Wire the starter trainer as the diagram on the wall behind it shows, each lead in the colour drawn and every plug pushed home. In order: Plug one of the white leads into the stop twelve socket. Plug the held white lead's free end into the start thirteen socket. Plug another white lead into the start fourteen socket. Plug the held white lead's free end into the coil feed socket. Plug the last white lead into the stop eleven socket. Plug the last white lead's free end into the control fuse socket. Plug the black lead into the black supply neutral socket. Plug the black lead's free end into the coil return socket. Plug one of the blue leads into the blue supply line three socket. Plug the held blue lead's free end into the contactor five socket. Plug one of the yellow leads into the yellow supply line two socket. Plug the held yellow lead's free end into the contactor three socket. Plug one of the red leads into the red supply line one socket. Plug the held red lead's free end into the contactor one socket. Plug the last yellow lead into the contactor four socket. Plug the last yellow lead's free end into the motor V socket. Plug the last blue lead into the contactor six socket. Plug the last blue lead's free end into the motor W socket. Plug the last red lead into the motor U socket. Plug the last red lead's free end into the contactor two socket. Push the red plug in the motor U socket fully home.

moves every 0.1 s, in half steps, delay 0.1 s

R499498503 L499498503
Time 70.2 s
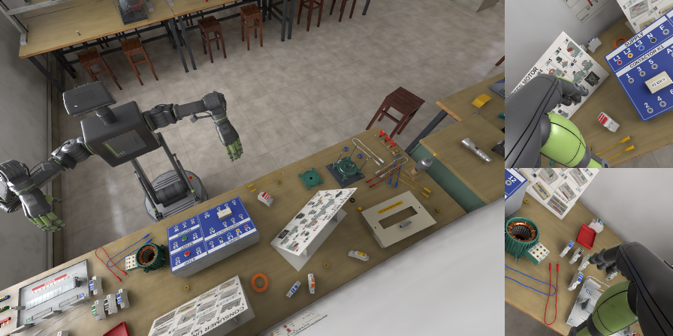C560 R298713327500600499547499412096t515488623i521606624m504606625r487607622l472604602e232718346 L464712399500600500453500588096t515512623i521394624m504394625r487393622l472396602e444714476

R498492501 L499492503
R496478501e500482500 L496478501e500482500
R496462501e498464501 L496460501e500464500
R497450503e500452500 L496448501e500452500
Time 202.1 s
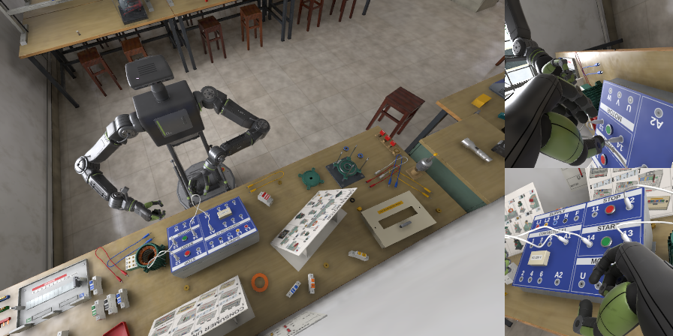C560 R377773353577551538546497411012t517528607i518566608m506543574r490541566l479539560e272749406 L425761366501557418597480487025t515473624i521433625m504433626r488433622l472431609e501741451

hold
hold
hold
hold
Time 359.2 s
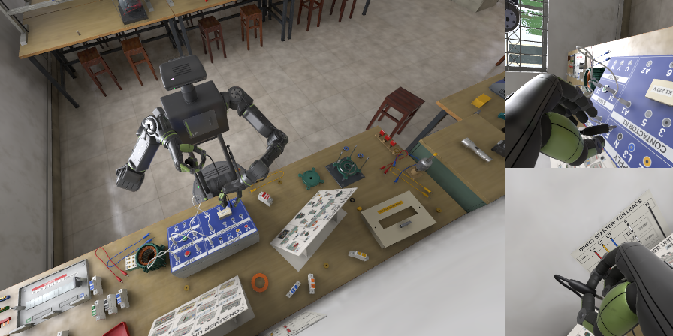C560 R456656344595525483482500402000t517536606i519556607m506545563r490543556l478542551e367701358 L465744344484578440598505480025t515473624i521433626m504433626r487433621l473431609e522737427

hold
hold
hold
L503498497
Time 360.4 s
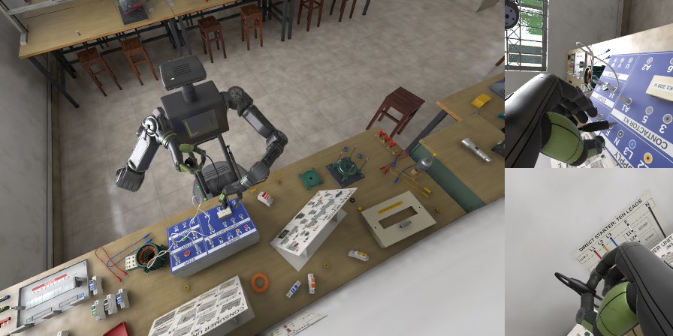C560 R456656344595525483482500402000t518536606i519556607m506545563r490543556l478542551e367701358 L466744343484578440598505480025t515473624i521433626m504433626r487433621l473431609e522737427

hold
hold
hold
hold
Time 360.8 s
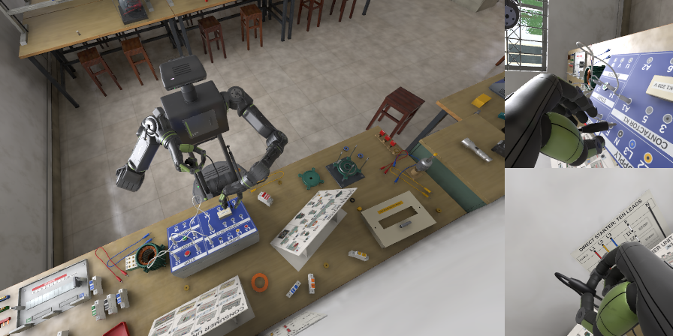C560 R456656344595525483482500402000t518536606i519556607m506545563r490543556l478542551e367701358 L466744343484578440598505480025t515473624i521433626m504433626r487433621l473431609e522737427

hold
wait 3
L501496502
L500496500t500495500i500507500m500505500r500504500l500504501
L500496500
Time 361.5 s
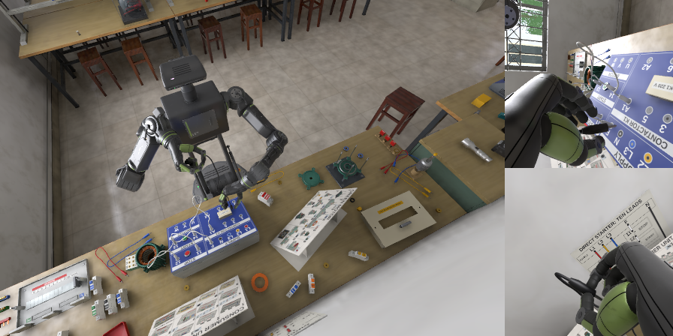C560 R456656344595525483482500402000t518536606i519556607m506545563r490543556l478542551e367701358 L466744343484578440598505480025t515473624i521433626m504433626r487433621l473431609e522737426

Lt500495500i500507500m500506500r500504500l500505500
Lt500496500i500507500m500506500r500504500l500505500
Lt500496500i500507500m500506500r500504500l500506500
Lt500496500i500508499m500506500r500504500l500505500
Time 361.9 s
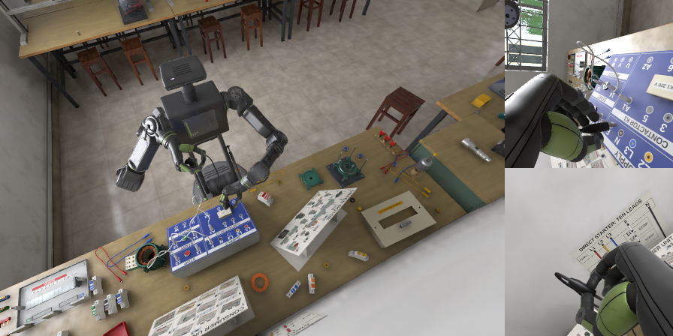C560 R456656344595525483482500402000t518536606i519556607m506545563r490543556l478542551e367701358 L466743343484578440598505480011t515467624i521442626m504441626r487439621l473437609e522736426

Li500505499m500506500r500505500l500506500
Lt500500499i500502499m500506500l500506500
Lt501491497i499506498m500501499r500510500l500508500
Lt502483494i499509496m500501497
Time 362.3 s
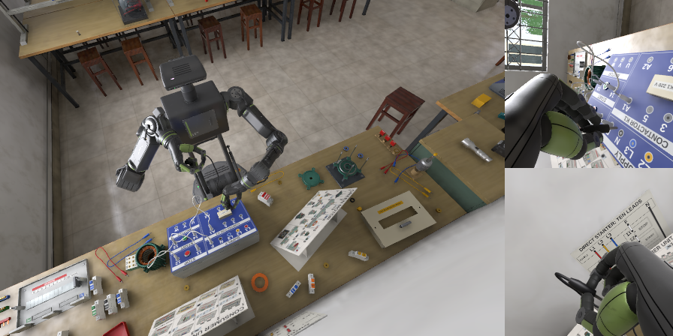C560 R456656344595525483482500402000t518536606i519556607m506545563r490543556l478542551e367701358 L466743343484578440598505480006t515468625i522446626m504447626r487444621l472445610e522736426

Lt502482495i499510497m500501498
Lt502484495i499510496m500503498
Ll500501500
Li498512496m501505498r500501500l500501500
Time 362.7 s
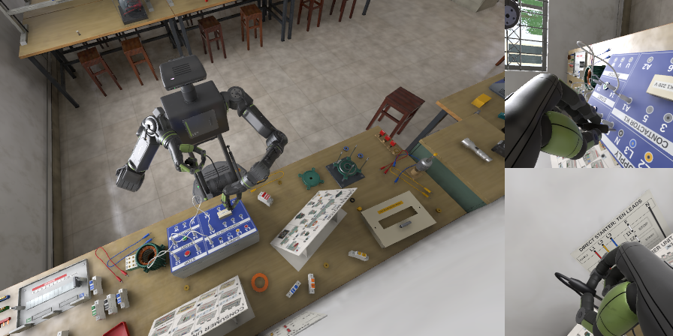C560 R456656344595525483482500402000t518536606i519556607m506545563r490543556l478542551e367701358 L466743343484578440598505480003t515463624i522446626m503445625r487452621l472449609e522736426

hold
hold
hold
hold
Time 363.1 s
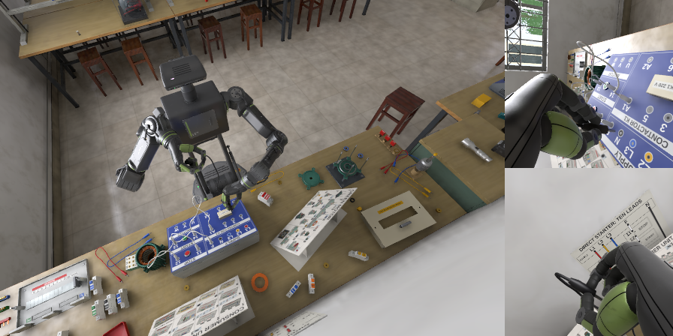C560 R456656344595525483482500402000t518536606i519556607m506545563r490543556l478542551e367701358 L466743343484578440598505480003t514464624i521446627m504445625r487452621l472450609e522736426

Lt502491497i500506497m500501499r500496501l499496500
Lt501501500i500496499m500494500r500489501l499488501
Lt501509500i500490499m500488500r500485500l499484501
Lt500510501i500490499m500491500r500484499l501485500
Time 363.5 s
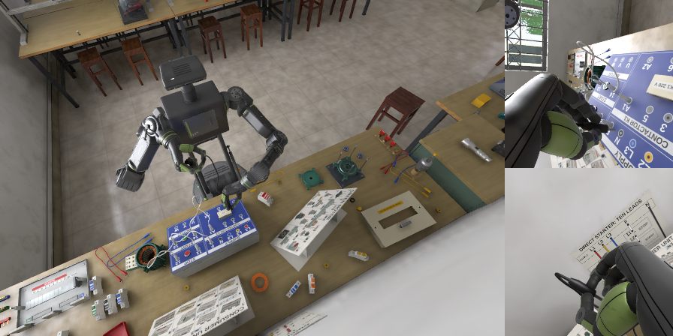C560 R456656344595525483482500402000t518536606i519556607m506545563r490543556l478542551e367701358 L466743343484578440598505480010t515466624i521442626m504440625r487443622l471440610e522736426

Lt500509500i500490499m500493500l501492499
Lt500504500i500495500l501496499
Lt500501500m500499500
hold
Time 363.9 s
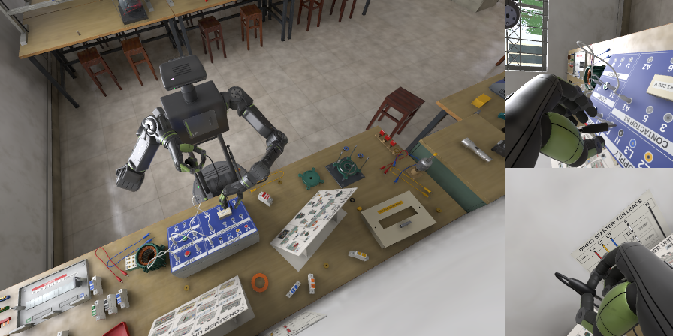C560 R456656344595525483482500402000t518536606i519556607m506545563r490543556l478542551e367701358 L466743343484578440598505480026t515474624i521433625m504433625r487432621l472431609e522736426

Rt500510495 Li500501500l500499500
hold
hold
hold
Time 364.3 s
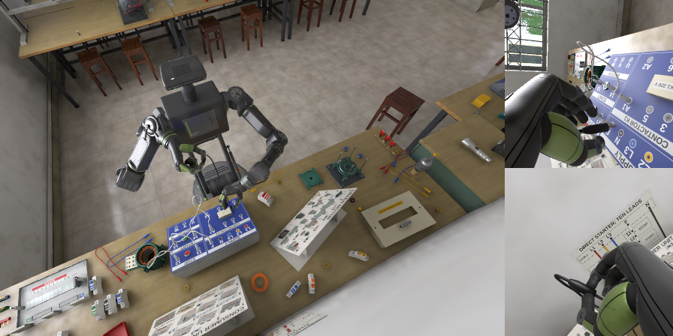C560 R456656344595525483482500402000t517536606i519556607m506545563r490543556l478542551e367701358 L466743343484578440598505480025t515474624i521433625m504433625r487432621l472431609e522736426

hold
hold
L499498496
L498498490
